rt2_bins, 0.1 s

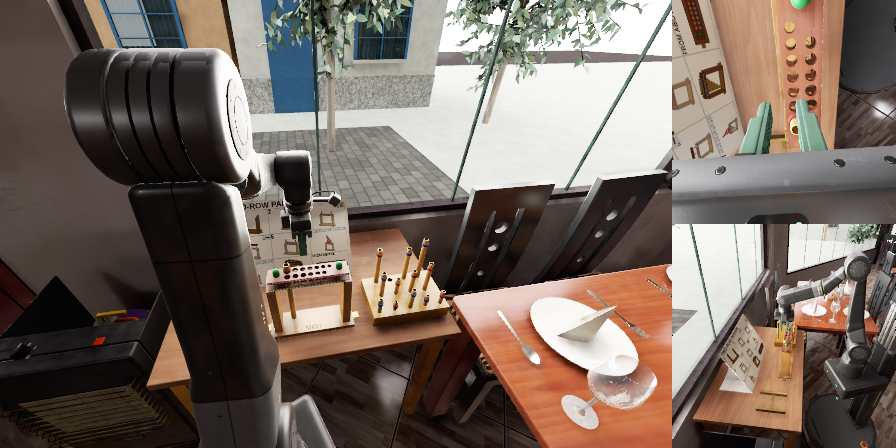R 416 -242 300, 0 0 -100, -94 35 0, 23. Base. Camera -94 -45 766, 70 -41 -59, -51 -86 0

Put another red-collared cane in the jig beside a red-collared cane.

0 126 111 126 128 128 128 194 128 128 128
